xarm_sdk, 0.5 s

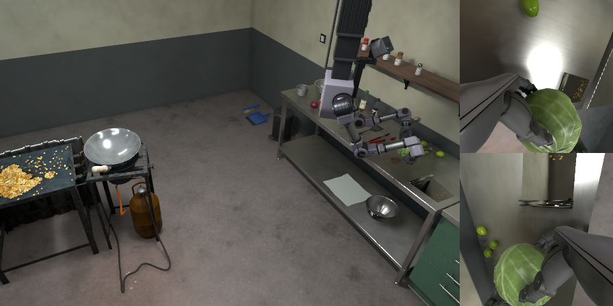R 562 -62 268, 3 99 -14, 21 -15 -97, 89, tips 14 -4 124, 25 98 125, 5 101 125, -15 98 121, -37 91 108. L 562 50 266, 3 -99 -16, -20 -16 97, 89, tips 14 -1 125, 26 -103 124, 5 -108 123, -16 -101 120, -38 -93 108. Base. Camera -163 -2139 1595, -20 78 -59, 97 26 1
right.set_servo_cartesian([562.4, -61.6, 267.7, -98.4, -11.9, 0.2])
right.set_gripper_position(785)
right.move_thumb(14.3, -4.0, 124.2)
right.move_index(25.2, 98.5, 125.2)
right.move_middle(5.0, 100.8, 124.5)
right.move_ring(-15.3, 97.7, 120.9)
right.move_little(-37.4, 91.5, 108.1)
left.set_servo_cartesian([561.5, 49.6, 266.3, 99.1, -11.9, -0.4])
left.set_gripper_position(791)
left.move_thumb(14.5, -1.0, 125.4)
left.move_index(25.7, -102.9, 124.3)
left.move_middle(5.0, -107.6, 123.4)
left.move_ring(-15.7, -101.0, 120.5)
left.move_little(-37.7, -92.6, 107.7)
base.move(0.0, 0.0, 0.0)

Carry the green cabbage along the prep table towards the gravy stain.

right.set_servo_cartesian([559.3, -55.5, 203.2, -97.1, -12.0, -0.1])
right.set_gripper_position(651)
right.move_thumb(15.4, 5.4, 125.7)
right.move_index(24.9, 93.3, 125.9)
right.move_middle(5.0, 94.3, 124.9)
right.move_ring(-15.3, 94.1, 121.8)
right.move_little(-37.8, 91.4, 108.1)
left.set_servo_cartesian([559.6, 34.0, 205.4, 97.1, -12.1, -0.1])
left.set_gripper_position(658)
left.move_thumb(15.2, -2.9, 125.6)
left.move_index(25.1, -94.4, 126.8)
left.move_middle(5.0, -97.5, 126.0)
left.move_ring(-15.7, -97.3, 121.4)
left.move_little(-38.1, -92.5, 107.8)
base.move(0.0, 0.1, 0.0)
